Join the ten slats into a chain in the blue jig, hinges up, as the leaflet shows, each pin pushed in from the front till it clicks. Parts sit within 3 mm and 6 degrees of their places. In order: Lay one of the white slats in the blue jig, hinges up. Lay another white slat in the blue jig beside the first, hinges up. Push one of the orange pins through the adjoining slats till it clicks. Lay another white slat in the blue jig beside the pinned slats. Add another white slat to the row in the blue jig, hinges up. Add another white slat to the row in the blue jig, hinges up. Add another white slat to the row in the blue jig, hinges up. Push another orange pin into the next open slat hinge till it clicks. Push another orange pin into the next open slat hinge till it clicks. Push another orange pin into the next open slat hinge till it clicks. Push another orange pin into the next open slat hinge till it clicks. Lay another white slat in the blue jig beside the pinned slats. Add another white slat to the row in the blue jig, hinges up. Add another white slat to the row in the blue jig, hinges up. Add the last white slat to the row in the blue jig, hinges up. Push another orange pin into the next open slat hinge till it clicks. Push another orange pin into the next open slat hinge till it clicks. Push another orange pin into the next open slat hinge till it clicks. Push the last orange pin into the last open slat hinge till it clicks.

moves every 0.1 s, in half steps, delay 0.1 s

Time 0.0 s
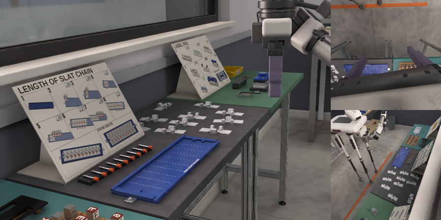C516 R551544429500600500473500404110e579518509

hold
B503498499
B510494495
B521487489
B532480484
B542473480
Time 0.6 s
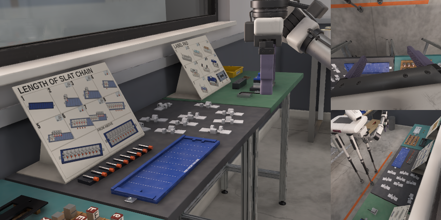C516 R547543436500600501471500404110e577518513

B549468476
B554464473
B558462471
B559461470
B559461470
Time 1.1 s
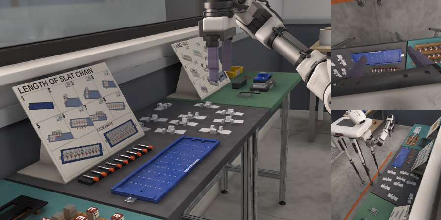C516 R528544473500600500462500407110e565518545

B556463472
B551467475
B543472478
B535477482
B525484487
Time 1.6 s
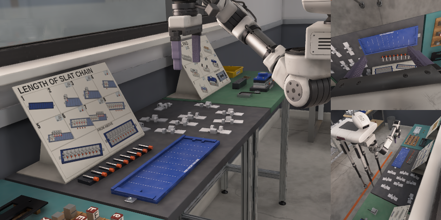C516 R512544511500600500454500411110e556518581

B515491492
hold
hold
hold
hold
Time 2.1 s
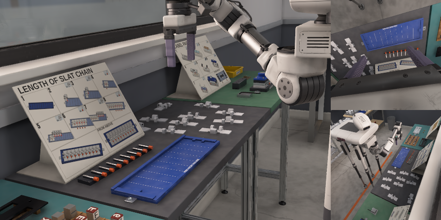C516 R510544518500600500452500412110e554518590

hold
hold
hold
R505508521500506500500
R511518547500514500500
R517530580500524500500
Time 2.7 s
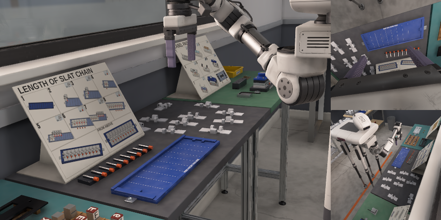C516 R510545521500600500450500413110e555518591

R521538603500532500460
R525544618500536500460
R527546624500538500460e608544552
R529548628500538500500e628520534
R529548628500540500500e625518524
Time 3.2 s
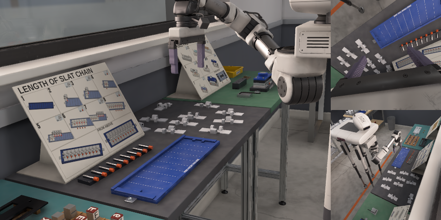C516 R516555548500600500428500431106e574529604

R529548628500540500460e614520515
R528548627500538500460e608512503
R527550629503538500466e597512498
R528548627503538500500e579524499
R528548627500540500500e566532500
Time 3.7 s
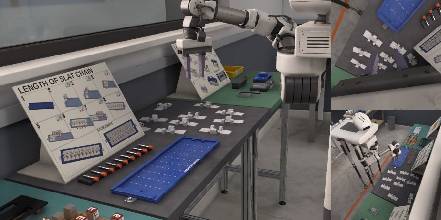C516 R523567580500600500409500459036e603533607

R528548627500540500500e564506489
R528548627500540500500e554498486
R528548627503538500500e540506492
R527550629503538500500e527524500
R527550629503538500500e515526503
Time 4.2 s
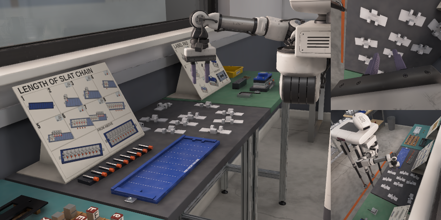C516 R529579611500600499400500491036e618537606

R528548627500540500500e509526504
R528546627500540500500
R525548628502540501500
R525548628503538500500
R524550625503538500500
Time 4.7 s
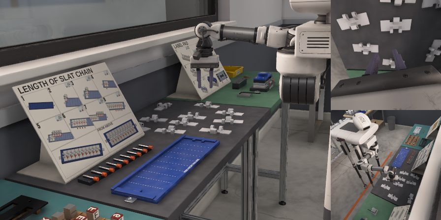C516 R536591643500600499403500525036e619543607

R524552622502538501500
R521558613502534501500
R518562596501530498500
R508558565503520500500
R503548534503510500500
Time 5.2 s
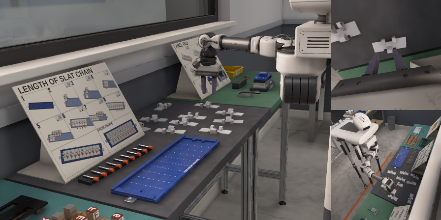C516 R542604669500600499414500551036e611551611

R498528513502504501500
hold
hold
hold
hold
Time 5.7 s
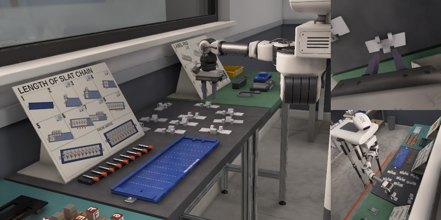C516 R543610674500600500416500555036e609555612

hold
R494514498500498500500
R491526499
R491534499
R496530499
R498520499
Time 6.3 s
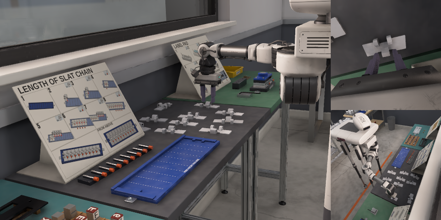C516 R541615674500600500416500554036e608557612

hold
hold
R500498500500500500473
hold
hold
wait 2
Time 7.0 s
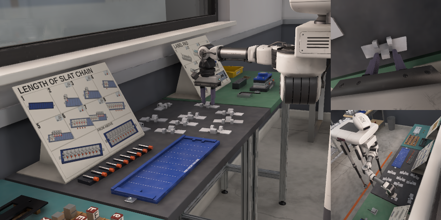C516 R541617674500600500416500554028e608558612

hold
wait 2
R499478494
R494454484
R485436455
R475438424500498500500
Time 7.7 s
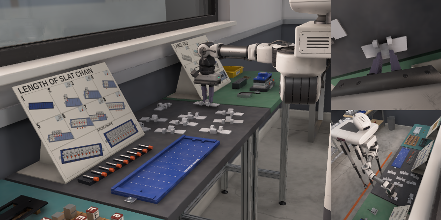C516 R541612672500600500416500554021e608556612

R466452395
R462472380
R459488371498498499500
R459496371
R457498370
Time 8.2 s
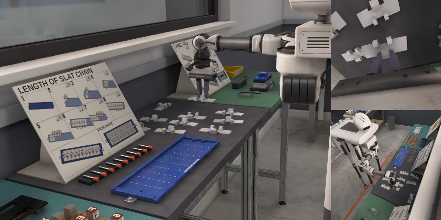C516 R534603651500600501415499553021e615548609

R457498370499498502500
R456498368
R457498370
R457498370497498500500
R457498370
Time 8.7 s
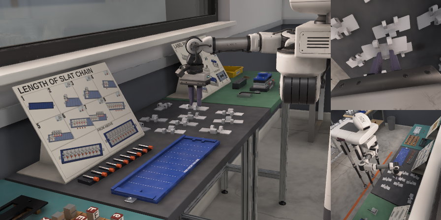C516 R523602615500600501415499552021e614545609

R457498367
R457498370
R457498370500498500500
R457498370
R457498370
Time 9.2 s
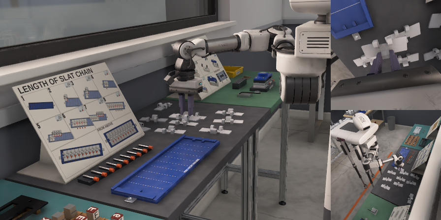C516 R514602586500600500414500551021e599541610

R459496371497498500500
R459496371
R459498371499498502500
R459498371
R460498369500498500500
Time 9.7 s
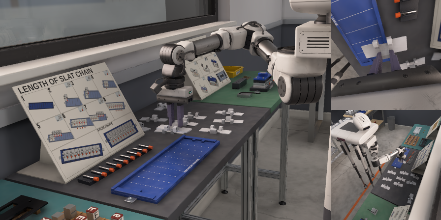C516 R503601551500600500413500550021e574536607

R457498370
R457498370499498502500e377522445
R459498371499498502500e381534440
R459498371
R459500371500498500500
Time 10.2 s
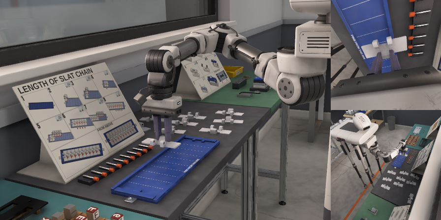C516 R493600518500600500413500549021e543537593

R461504372
R462512380499498502500
R467522394
R477532425
R486536458
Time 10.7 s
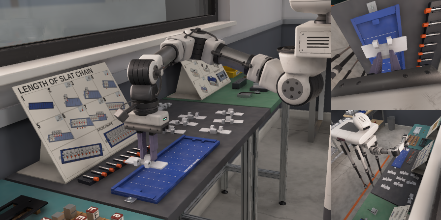C516 R484603488500600500412500548021e521537570

R493524485
R498510496
hold
hold
hold
R504514501502498501500
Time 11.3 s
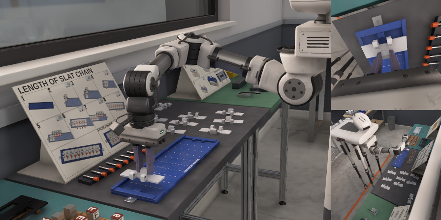C516 R482608482500600500412500547021e517540565

R508526499
R505530493
R499522492
R493514493
R492506497
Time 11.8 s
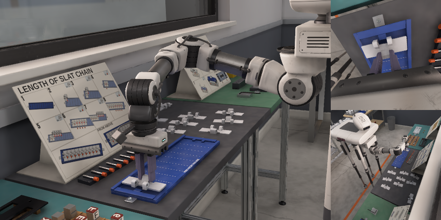C516 R483613481499600501412499547021e516542564

R494506498
R497508498
R498508496
R498504496
R498502496
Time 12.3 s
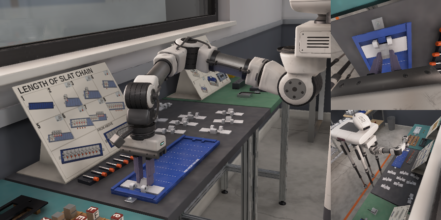C516 R481615480499600501412499547021e515543563

R498500496
hold
hold
hold
R500502500502500501512
hold
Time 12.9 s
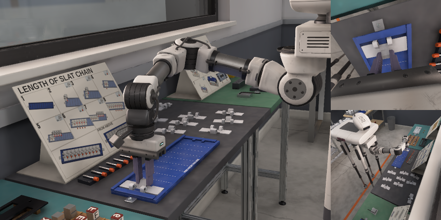C516 R481615479499600501412499547021e515543563

hold
R500502500
hold
hold
hold
hold
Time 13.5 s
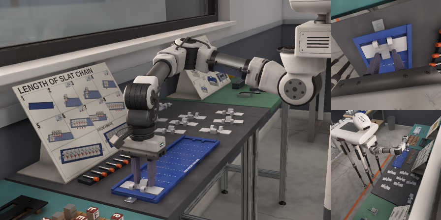C516 R481615479499600501412498547033e514543562

R501474506
R500448517
R501432547
R504438581501498498504
R505458614501496498500
R504478633501496498500
